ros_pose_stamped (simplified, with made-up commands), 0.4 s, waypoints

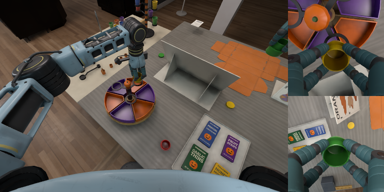R 456 -420 440, 0 0 -100, 57 -82 0, 20, tips 19 -18 130, 19 18 131, -19 18 131, -19 -18 131. L 537 30 209, -1 0 -100, 94 34 -1, 19, tips 19 17 131, 19 -18 130, -19 -18 130, -19 18 130. Base. Head 0 57. Camera 124 -3 658, 54 0 -84, 0 -100 0
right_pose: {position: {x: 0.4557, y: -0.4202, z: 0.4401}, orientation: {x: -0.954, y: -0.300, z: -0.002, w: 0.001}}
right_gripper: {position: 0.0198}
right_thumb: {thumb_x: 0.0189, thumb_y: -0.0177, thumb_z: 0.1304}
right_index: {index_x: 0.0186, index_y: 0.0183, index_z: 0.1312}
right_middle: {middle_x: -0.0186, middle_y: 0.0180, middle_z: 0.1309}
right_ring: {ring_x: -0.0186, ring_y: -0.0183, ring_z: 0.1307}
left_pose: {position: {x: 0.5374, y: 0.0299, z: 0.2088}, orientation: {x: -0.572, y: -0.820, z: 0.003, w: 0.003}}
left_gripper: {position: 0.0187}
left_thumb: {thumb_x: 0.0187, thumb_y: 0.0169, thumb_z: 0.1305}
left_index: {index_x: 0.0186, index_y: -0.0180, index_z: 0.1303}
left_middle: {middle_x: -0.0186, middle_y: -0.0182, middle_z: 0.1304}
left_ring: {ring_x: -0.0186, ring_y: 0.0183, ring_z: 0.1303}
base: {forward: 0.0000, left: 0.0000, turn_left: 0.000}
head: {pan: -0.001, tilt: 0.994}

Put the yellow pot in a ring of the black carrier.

right_pose: {position: {x: 0.4558, y: -0.4199, z: 0.4403}, orientation: {x: -0.954, y: -0.300, z: -0.002, w: 0.001}}
right_gripper: {position: 0.0048}
right_thumb: {thumb_x: 0.0178, thumb_y: -0.0075, thumb_z: 0.1273}
right_index: {index_x: 0.0196, index_y: 0.0023, index_z: 0.1252}
right_middle: {middle_x: -0.0176, middle_y: 0.0010, middle_z: 0.1239}
right_ring: {ring_x: -0.0176, ring_y: -0.0019, ring_z: 0.1245}
left_pose: {position: {x: 0.5375, y: 0.0314, z: 0.2032}, orientation: {x: -0.572, y: -0.820, z: 0.001, w: 0.004}}
left_gripper: {position: 0.0038}
left_thumb: {thumb_x: 0.0183, thumb_y: 0.0034, thumb_z: 0.1250}
left_index: {index_x: 0.0191, index_y: 0.0045, index_z: 0.1198}
left_middle: {middle_x: -0.0186, middle_y: 0.0038, middle_z: 0.1204}
left_ring: {ring_x: -0.0176, ring_y: -0.0038, ring_z: 0.1203}
head: {pan: -0.003, tilt: 0.994}
